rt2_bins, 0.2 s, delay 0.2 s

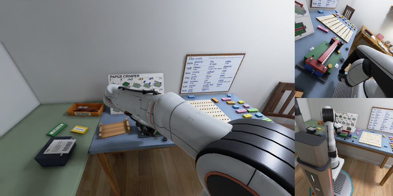R 446 99 82, 0 1 -100, 2 -100 -1, 7, tips 22 46 177, 22 86 178, 10 62 91, -14 59 81, -31 59 73. Base. Camera 29 147 577, 84 -9 -54, -11 -99 0

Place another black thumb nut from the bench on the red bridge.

0 157 136 140 129 128 151 255 128 128 128 128 128 128 128 128 128 128 129 127 128 128 128 128 128 128
